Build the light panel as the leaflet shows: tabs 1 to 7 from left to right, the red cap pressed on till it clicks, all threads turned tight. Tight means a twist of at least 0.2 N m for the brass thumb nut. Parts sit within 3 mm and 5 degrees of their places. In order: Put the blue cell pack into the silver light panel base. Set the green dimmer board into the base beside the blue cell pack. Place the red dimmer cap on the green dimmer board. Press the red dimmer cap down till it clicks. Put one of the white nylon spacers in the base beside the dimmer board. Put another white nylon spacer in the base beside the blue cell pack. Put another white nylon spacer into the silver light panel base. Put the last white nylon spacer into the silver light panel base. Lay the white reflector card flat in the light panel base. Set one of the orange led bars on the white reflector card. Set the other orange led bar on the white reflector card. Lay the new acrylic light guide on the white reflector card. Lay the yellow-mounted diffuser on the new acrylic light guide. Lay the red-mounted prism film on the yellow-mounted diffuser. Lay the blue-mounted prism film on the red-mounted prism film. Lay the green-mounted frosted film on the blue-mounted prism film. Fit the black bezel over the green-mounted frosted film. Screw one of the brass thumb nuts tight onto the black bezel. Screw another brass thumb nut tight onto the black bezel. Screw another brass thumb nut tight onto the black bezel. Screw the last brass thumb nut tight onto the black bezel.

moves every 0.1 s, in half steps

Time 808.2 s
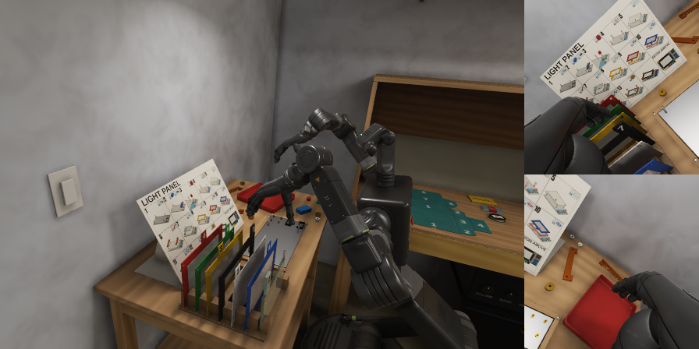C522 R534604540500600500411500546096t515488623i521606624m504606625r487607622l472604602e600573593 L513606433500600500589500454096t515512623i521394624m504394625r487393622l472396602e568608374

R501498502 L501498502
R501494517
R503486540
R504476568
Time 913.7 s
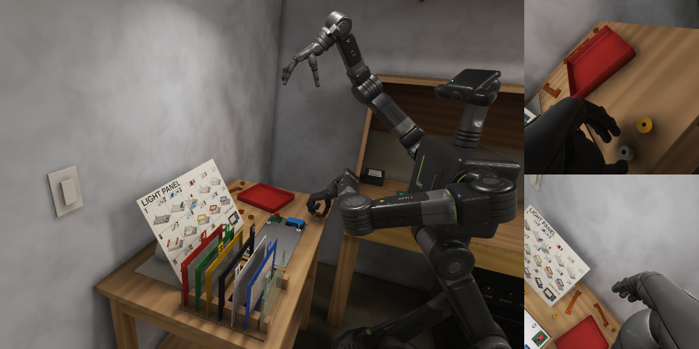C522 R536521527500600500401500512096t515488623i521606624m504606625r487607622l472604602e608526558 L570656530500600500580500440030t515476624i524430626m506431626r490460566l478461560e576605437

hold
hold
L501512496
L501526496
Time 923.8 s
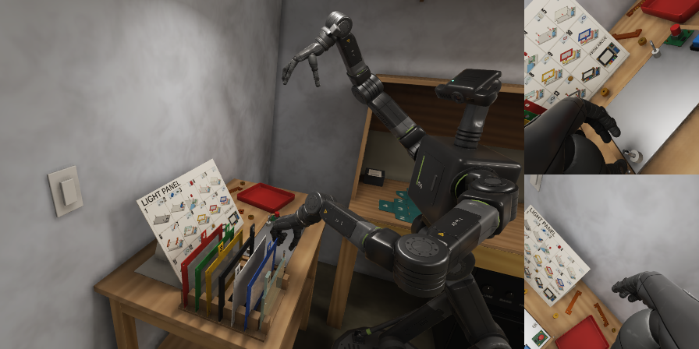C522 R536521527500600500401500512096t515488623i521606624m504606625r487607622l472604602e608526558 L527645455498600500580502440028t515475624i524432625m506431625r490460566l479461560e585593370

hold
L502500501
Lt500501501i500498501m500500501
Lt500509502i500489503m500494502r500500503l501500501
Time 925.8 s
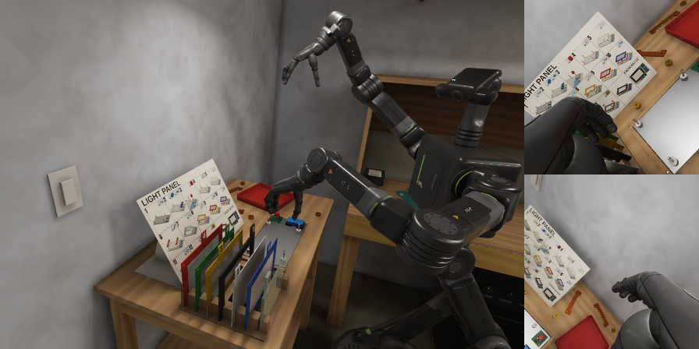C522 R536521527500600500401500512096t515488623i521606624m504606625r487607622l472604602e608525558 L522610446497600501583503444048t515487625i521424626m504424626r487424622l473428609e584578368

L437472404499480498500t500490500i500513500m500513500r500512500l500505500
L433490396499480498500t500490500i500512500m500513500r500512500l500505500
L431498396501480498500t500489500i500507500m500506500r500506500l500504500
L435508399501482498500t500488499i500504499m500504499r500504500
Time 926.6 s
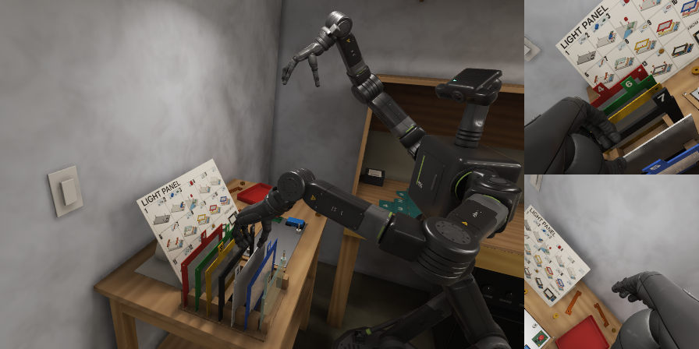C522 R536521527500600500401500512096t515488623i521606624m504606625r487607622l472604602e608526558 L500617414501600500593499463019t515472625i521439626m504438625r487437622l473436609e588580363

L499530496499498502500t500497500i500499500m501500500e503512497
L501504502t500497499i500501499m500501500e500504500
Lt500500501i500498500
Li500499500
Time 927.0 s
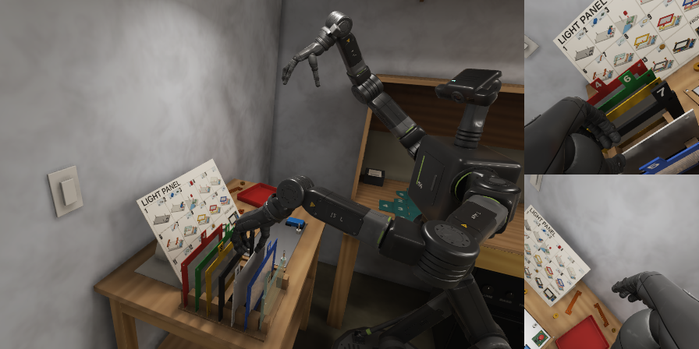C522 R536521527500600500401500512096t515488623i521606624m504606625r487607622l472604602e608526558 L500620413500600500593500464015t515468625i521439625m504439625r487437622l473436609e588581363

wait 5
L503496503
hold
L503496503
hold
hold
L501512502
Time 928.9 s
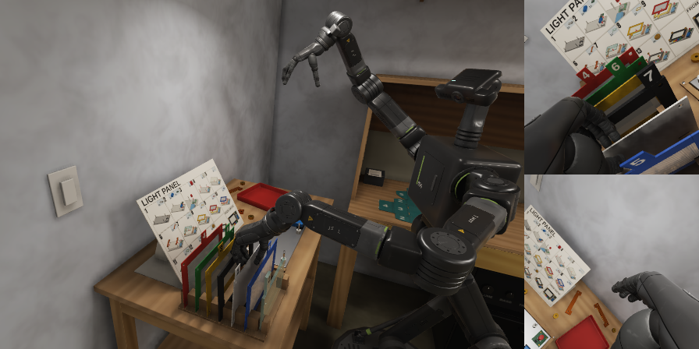C522 R536521527500600500401500512096t515488623i521606624m504606625r487607622l472604602e608526558 L500629414500600500593500464015t515468625i521438625m504439625r487437622l473436609e588585363

L502496501t500495499i500502500m500503500r500504500l500503500
Lt500493499i500504500m500505500r500506500l500506500
Li500504500m500505500r500506499
Lt500496500i500505500m500505500r500506499l500506500
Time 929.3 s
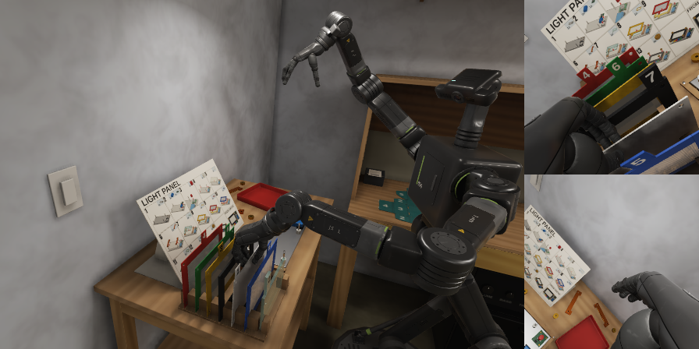C522 R536521527500600500401500512096t515488623i521606624m504606625r487607622l472604602e608526558 L500629414500600500593500464004t515462624i521442625m504443625r487443622l472441609e588585363

Lt500497500i500505500m500505500r500506500l500506500
Lt500497500i500505500m500505500l500505500
Lt500501500i500505500m500504500r500503500
Lt500494498i500503499m500501499l500503500
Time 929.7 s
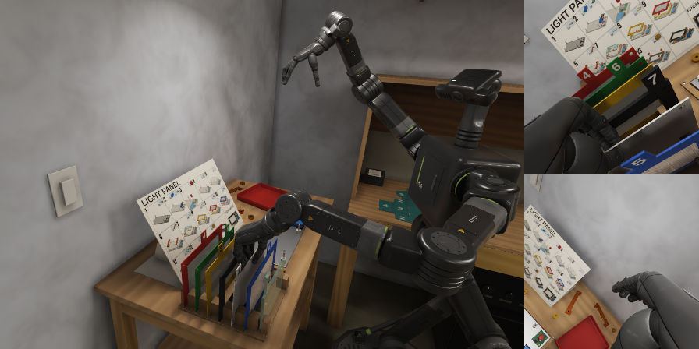C522 R536521527500600500401500512096t515488623i521606624m504606625r487607622l472604602e608526558 L499629414500600500593500464000t515462625i521447626m504448626r487448622l472447610e588585363

Lt502481492i499508496m500503497r501503499
Lt504470486i499512493m501506496r501504498
Lt504469485i499514493m501508496r501505498l501502499
Lt504471485l501503499
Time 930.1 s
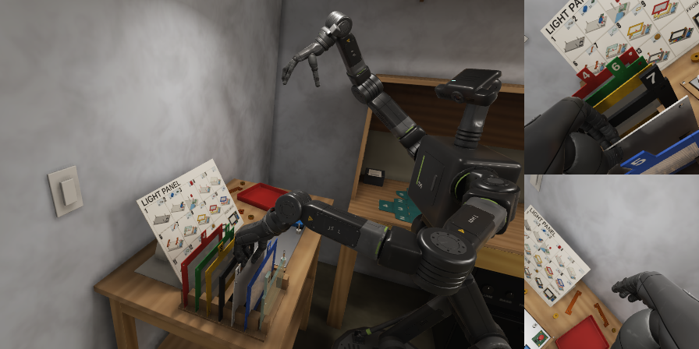C522 R536521527500600500401500512096t515488623i521606624m504606625r487607622l472604602e608526558 L499629414500600500593500464000t516459624i521448624m504447625r488448622l472448610e588585363

L503496503500500500500
hold
hold
Ll501502499
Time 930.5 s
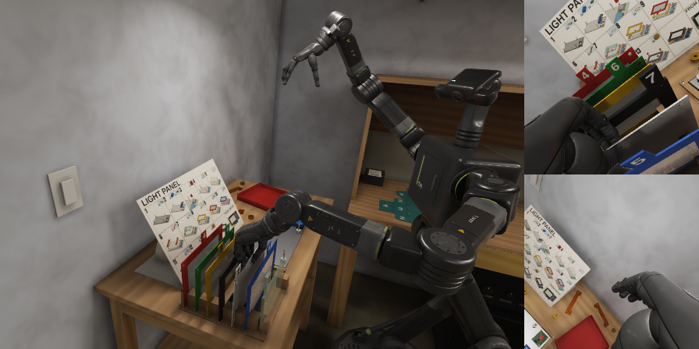C522 R536521527500600500401500512096t515488623i521606624m504606625r487607622l472604602e608526558 L500629414500600500593500463000t516459623i522448625m504447625r488448622l472449610e588585363

hold
hold
L502496501
L502482501
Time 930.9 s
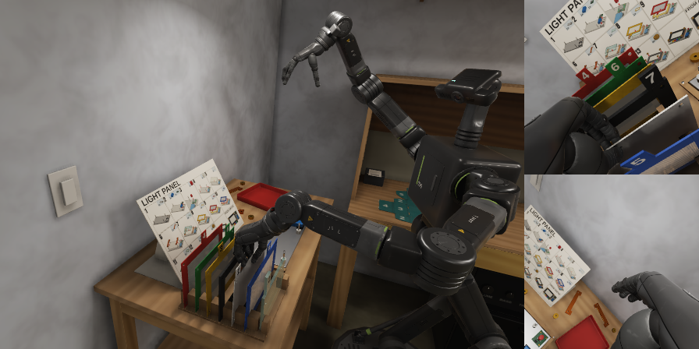C522 R536521527500600500401500512096t515488623i521606624m504606625r487607622l472604602e608526558 L500629414500600500593500463000t516459623i522448625m504447625r488448622l472449609e588585363

L502458501
L501428502
L503412503t503472486r501506497
L503396503499498502500
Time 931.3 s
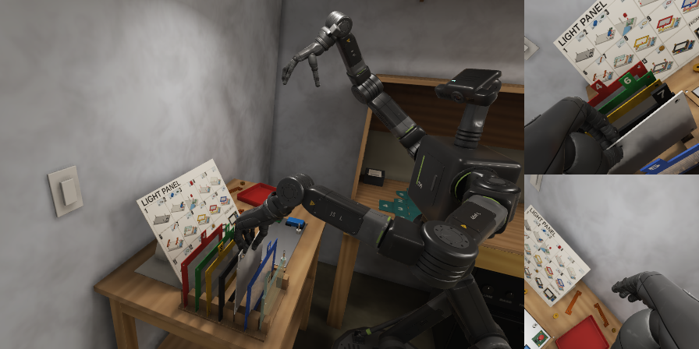C522 R536521527500600500401500512096t515488623i521606624m504606625r487607622l472604602e608526558 L500616414500600500593500463000t516458623i522447625m504448625r488450621l473450609e588581363

L504386501e494452507
L501378502501500502500i497516492r500502499e490446512
L501374502
L505374505501500504500
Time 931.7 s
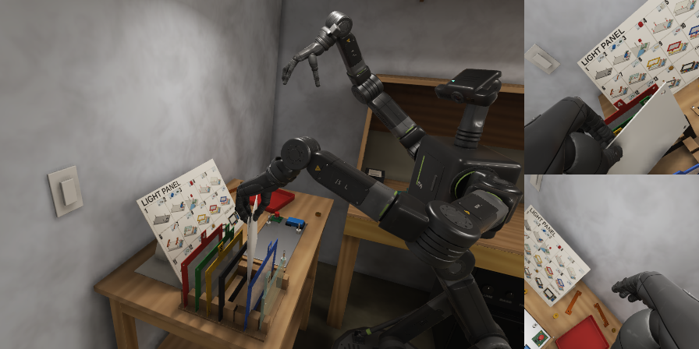C522 R536521527500600500401500512096t515488623i521606624m504606625r487607622l472604602e608526558 L499593414498600501593502464000t516457623i516446625m504448625r488451620l473451609e586572365

L510376509502502509500
L516392519505502518500
L524416532509502527500
L532448540511504536500t502475487i503518492
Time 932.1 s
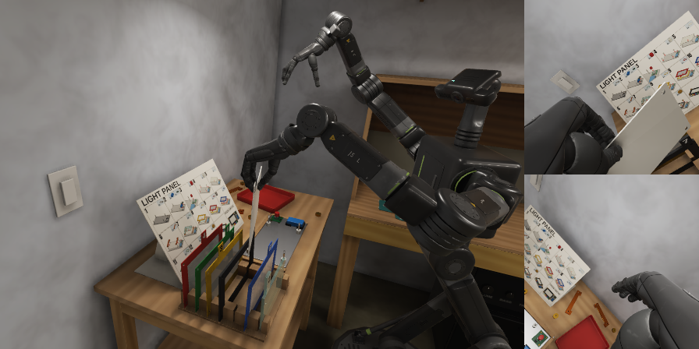C522 R536521527500600500401500512096t515488623i521606624m504606625r487607622l472604602e608526558 L502574418485599505591516463000t516457623i517446625m504448625r488452620l473451609e587566365

L536472543512504539500e538518454
L536490543514504539500
L533500545514504539500t498474487i495516493r501504498
L533506546514504539500
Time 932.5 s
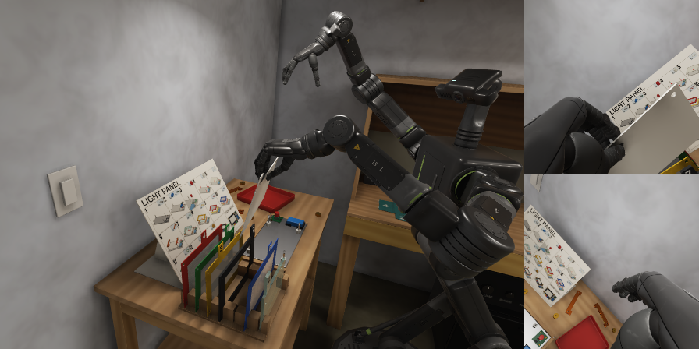C522 R536521527500600500401500512096t515488623i521606624m504606625r487607622l472604602e608526558 L507572425462592513584540463000t519458623i524446625m504448625r488450621l473451609e593570357

L533508546514504539500
L535510547514504539500i500519491r500501500
L535510547512506539500
L535512547512506541500
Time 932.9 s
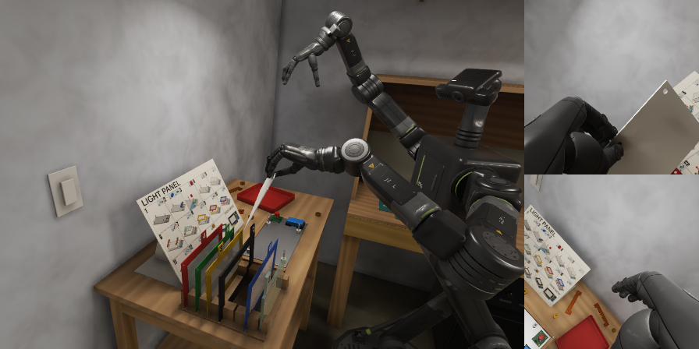C522 R536521527500600500401500512096t515488623i521606624m504606625r487607622l472604602e608526558 L513574436438575523567566466000t518457623i522445626m504448625r488451621l473451609e598577353

L533516546512504541500t498476487r500503499
L533522546514504539500
L532526548514504539500
L532532548513504541500t497475488i497518492r501505498
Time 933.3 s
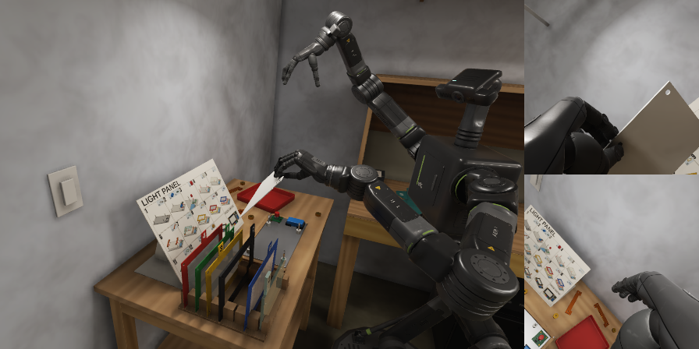C522 R536521527500600500401500512096t515488623i521606624m504606625r487607622l472604602e608526558 L518578445422554531547583471000t518457623i523446625m504448625r487451621l473451609e600589353

L534538551512504541500
L534546551512502541500e507606533
L534558551512502541500e517616544
L532574550512502541500e529626554
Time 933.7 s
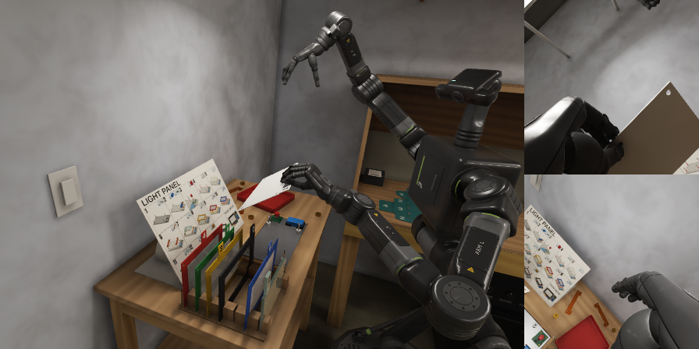C522 R536521527500600500401500512096t515488623i521606624m504606625r487607622l472604602e608526558 L523586453412533536526594477000t518458623i523446626m504449625r488451621l473451609e601609359

L530590548510502538500t496475487m500506497r501506497e540624559
L530600548509500536500e541610561
L528608547507500533500e536586558
L530612548508500531500e521564558
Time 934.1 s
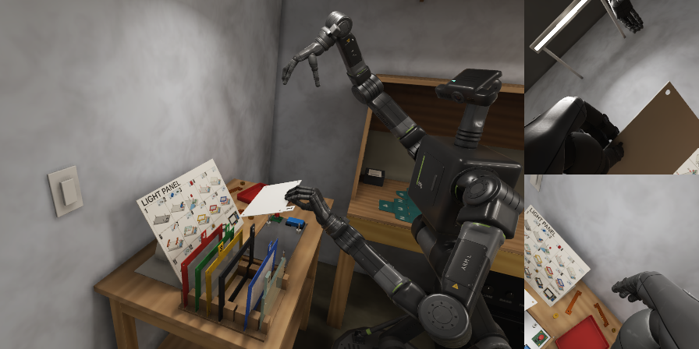C522 R536521527500600500401500512096t515488623i521606624m504606625r487607622l472604602e608526558 L529608464408507537501599484000t518458623i523446626m504449625r487452621l473451609e609631370

L528612547506502531500
L528610547506502531500
L529608545506502531500t495475487i496518491r502507496
L528600543507500529500
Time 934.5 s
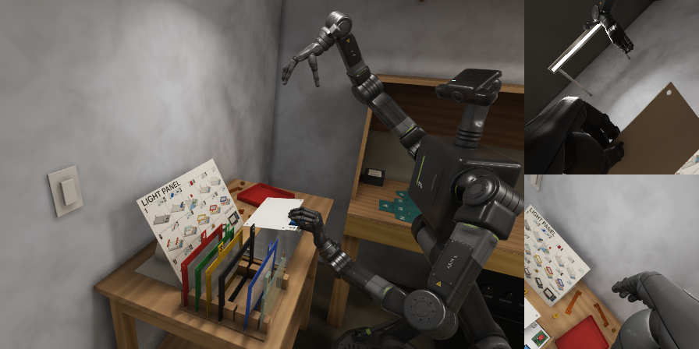C522 R536521527500600500401500512096t515488623i521606624m504606625r487607622l472604602e608526558 L533626471408489538483598488000t518458623i524446626m504449625r487452621l473451609e610640382

L523586537506500524500
L517564528505500518500i493515493m500504498r501507496
L509532513
L503508503
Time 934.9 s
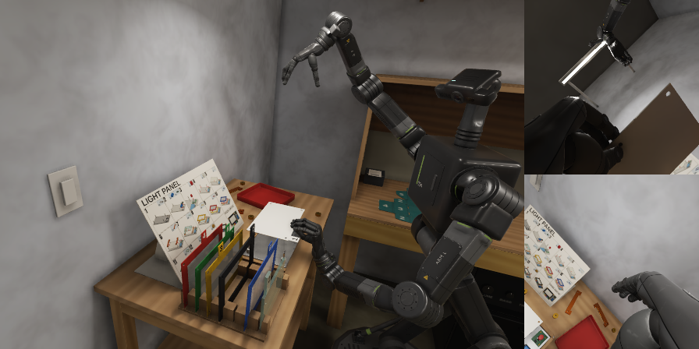C522 R536521527500600500401500512096t515488623i521606624m504606625r487607622l472604602e608526558 L537639477411476538471595491000t516458623i522446626m504449625r488453620l473451609e609644395

Li497518491
hold
hold
hold
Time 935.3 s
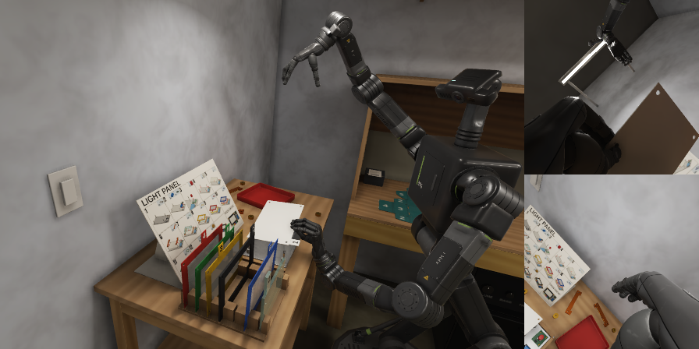C522 R536521527500600500401500512096t515488623i521606624m504606625r487607622l472604602e608526558 L537639477410476538471595491000t514457623i516445625m503449625r488454619l473451609e609644394

Lt499476488m501505497r501504498
hold
L502498499499502502500
L503498497
hold
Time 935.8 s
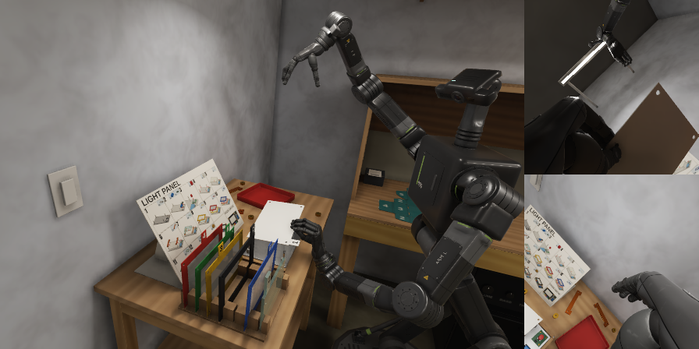C522 R536521527500600500401500512096t515488623i521606624m504606625r487607622l472604602e608526558 L537639477411476538470595491000t514458623i516445625m504449625r488454619l473451609e609644394

hold
Lt499476489i503520491r501503498
hold
hold
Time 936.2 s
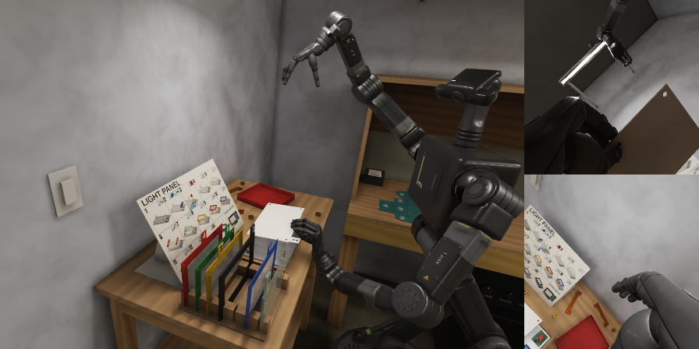C522 R536521527500600500401500512096t515488623i521606624m504606625r487607622l472604602e608526558 L537639477411476538470595491000t515458623i522445625m504449625r488452620l473451609e609644394

L500510500491500502500
L500526500480502505500t498475488i498517492m500505498
L498536499471502507500
L499534502471504507500
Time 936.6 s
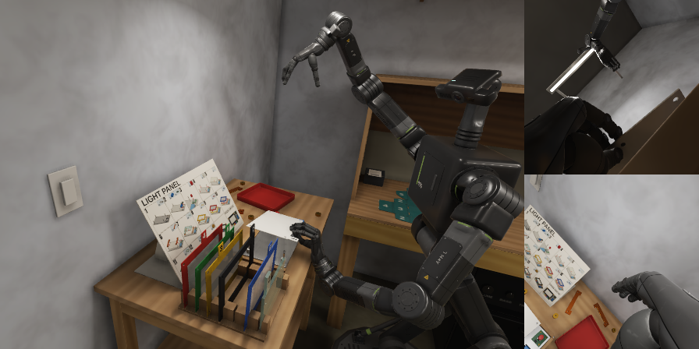C522 R536521527500600500401500512096t515488623i521606624m504606625r487607622l472604602e608526558 L536645477412479542468592479000t515460624i528448625m503449625r488450621l473450609e608643392

L499522502481502503500t498473487i493513494r501507496
L502510501
Lt498473487i493515493m501504498
Li495517492m501504497
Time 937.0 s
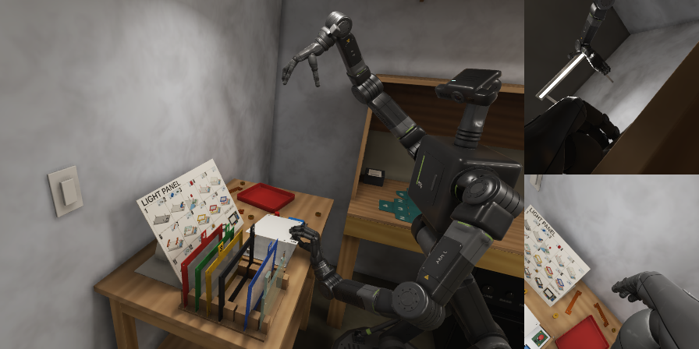C522 R536521527500600500401500512096t515488623i521606624m504606625r487607622l472604602e608526558 L536647477412481544467591473000t515459624i524446625m504449625r489451620l473451609e607642391

hold
hold
Lt502475488i503519491r500503498
L502496501502500499500
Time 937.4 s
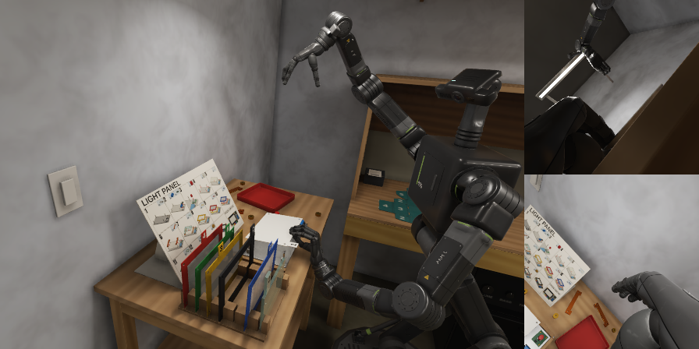C522 R536521527500600500401500512096t515488623i521606624m504606625r487607622l472604602e608526558 L536647477412481544467591473000t513458623i517445625m504449625r489453619l473451609e607642391

L504496501507500491500
L504494501513498485500
L506494502514496481500
L504494501513496485500
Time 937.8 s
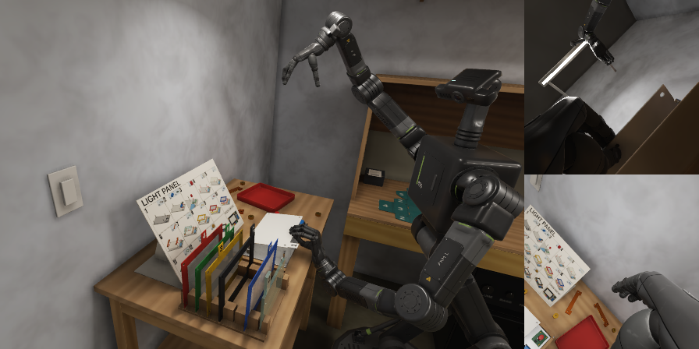C522 R536521527500600500401500512096t515488623i521606624m504606625r487607622l472604602e608526558 L536647477410487541477595480000t513458623i517445625m504448625r488452619l473451609e609643391

hold
L502498501502500499500
hold
hold
L502496499500500500500
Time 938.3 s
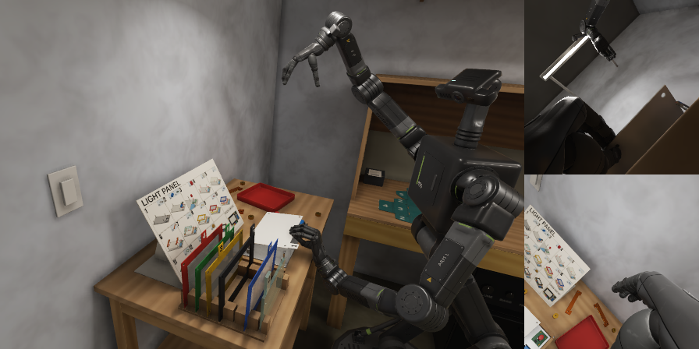C522 R536521527500600500401500512096t515488623i521606624m504606625r487607622l472604602e608526558 L537647477410488541479596482000t513458623i517445625m504448625r488452620l473451609e610644391

hold
hold
L501506498497502503500
L501512498496504507500
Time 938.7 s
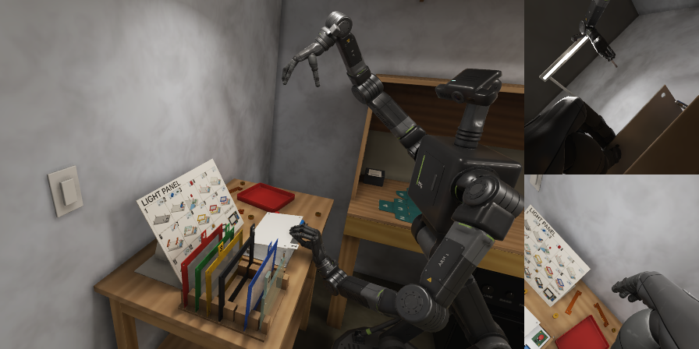C522 R536521527500600500401500512096t515488623i521606624m504606625r487607622l472604602e608526558 L537647477410488541479596481000t513458623i517445625m504448625r488452620l473451609e610644391

L502514499
L502514501499502504500t503476488i502520491
L502514501501500504500
L502514501
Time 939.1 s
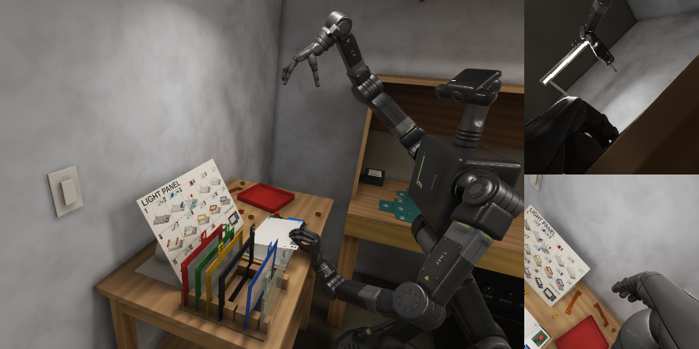C522 R536521527500600500401500512096t515488623i521606624m504606625r487607622l472604602e608526558 L536651477411485543475595480000t515458623i523446625m504448625r488451620l473451609e609644393

L504512501499500498500i498516492m500504498
L504508501494500490500
L504506501490500483500
L504504501488500476500
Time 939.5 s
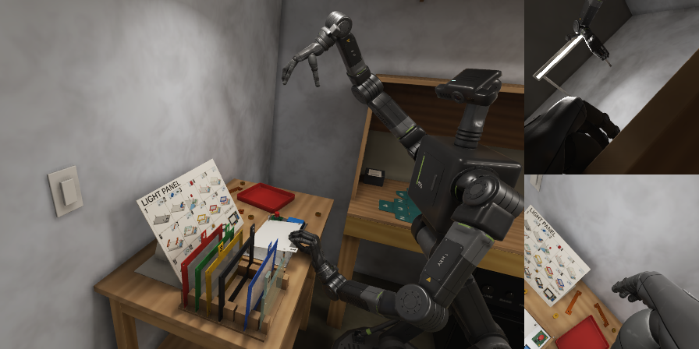C522 R536521527500600500401500512096t515488623i521606624m504606625r487607622l472604602e608526558 L536653477410491543480595478000t516458623i525446625m504449624r488451620l473451609e610644392

L504504501487500473500
L504502501489502474500
L506508502491502481500
L505506504493502488500
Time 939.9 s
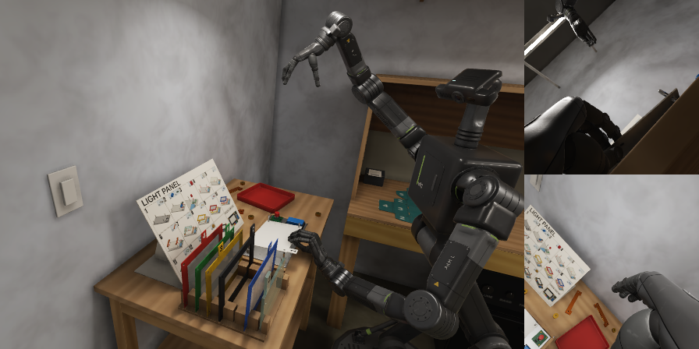C522 R536521527500600500401500512096t515488623i521606624m504606625r487607622l472604602e608526558 L536654477410509543495596471000t516459623i525446625m504449624r488452619l473451609e612643385

L505512504
L503516503497500495500
hold
hold
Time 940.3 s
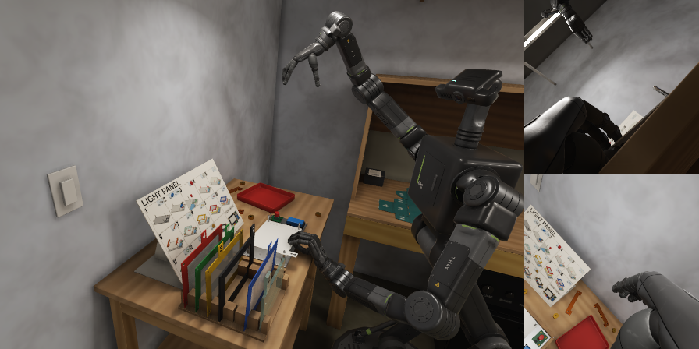C522 R536521527500600500401500512096t515488623i521606624m504606625r487607622l472604602e608526558 L536657477410512542499595469000t516459623i525446625m503449624r488452619l473451609e613643385

L503502503
hold
Li495517492
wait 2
L504504507493502502500
L506506510489504503500
L505506512495502496500
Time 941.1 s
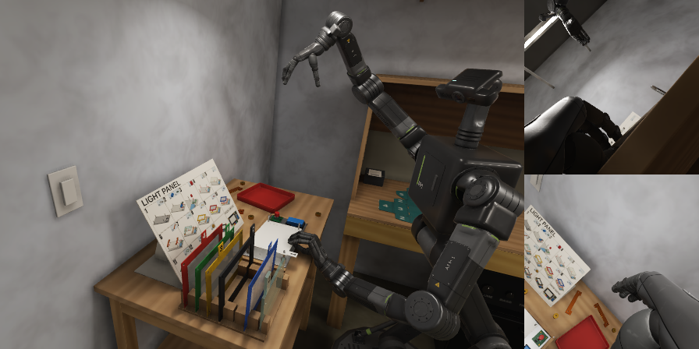C522 R536521527500600500401500512096t515488623i521606624m504606625r487607622l472604602e608526558 L536657477410512542497594467000t516459623i525446625m504449624r488453619l473451609e612643385

L505506512503500488500i494519491
L504504509511500484500
L502504507511502484500
L505506505498502493500
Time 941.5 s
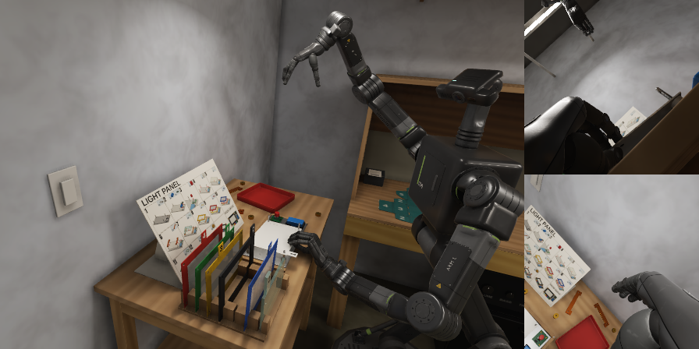C522 R536521527500600500401500512096t515488623i521606624m504606625r487607622l472604602e608526558 L536657477411517543505596473000t515459623i524447625m503448624r488452619l473451609e613643385

L507506506482500503500t502474488r501504498
L506506508477504508500
L506508510484506506500
L506508508498506506500
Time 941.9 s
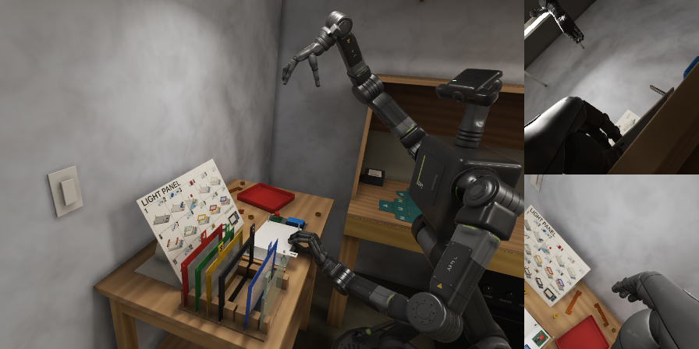C522 R536521526500600500401500512096t515488623i521606624m504606625r487607622l472604602e608526558 L536657477411517542500593463000t516459624i524446625m504449624r489454618l473451609e613642383

L506508508509502505500
L506508508510500503500
hold
Li495520490m501503499r500502499
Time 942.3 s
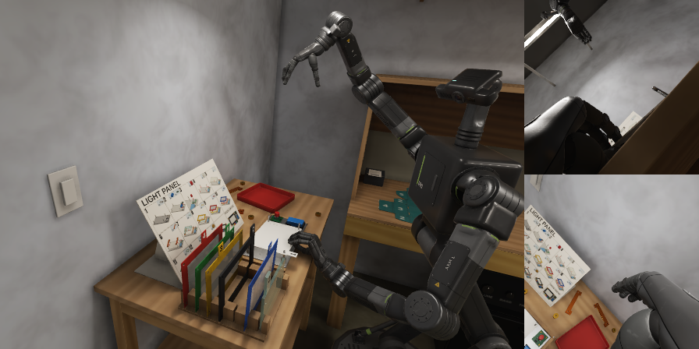C522 R536521527500600500401500512096t515488623i521606624m504606625r487607622l472604602e608526558 L537657477410512543498595469000t516459624i524446625m504449624r489453619l473451609e612643385

hold
hold
hold
L506506510494502500500
L505508512491502502500
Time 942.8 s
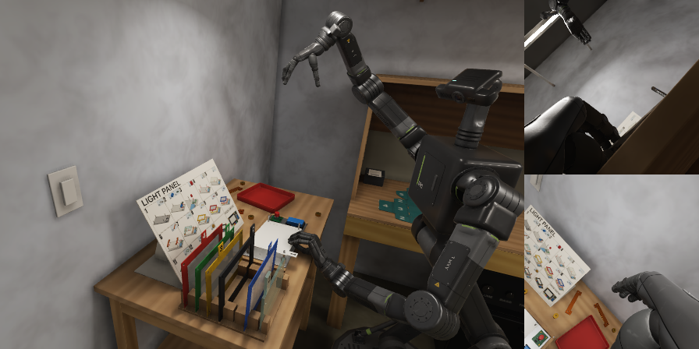C522 R536521527500600500401500512096t515488623i521606624m504606625r487607622l472604602e608526558 L537657477410512543498595468000t515459623i522446625m504448625r488452619l473451609e612643385

L503508511498500493500
L501506511509498484500
L502506509514500481500t504475488i498520491
L503506505508502488500
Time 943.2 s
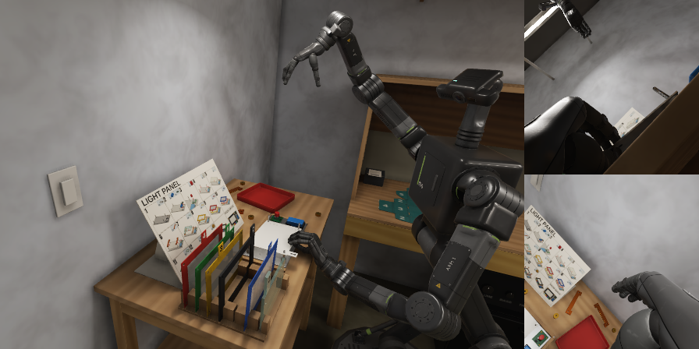C522 R537521526500600500401500512096t515488623i521606624m504606625r487607622l472604602e608526558 L537657477411516542504596471000t514459623i521446625m504448625r488451619l473451609e613643385

L505508505492502498500
L505508505480502505500
L506500508481502509500t505474487i499518491
L506500508488504507500
